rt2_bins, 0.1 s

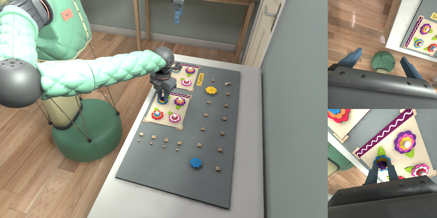R 681 -278 37, 0 1 -100, 89 -45 0, 26. L 668 177 208, 0 0 -100, 0 -100 0, 110. Camera 839 -1006 739, -14 68 -72, 98 21 0

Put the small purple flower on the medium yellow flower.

0 128 128 128 128 128 128 179 128 128 128 128 128 128 0
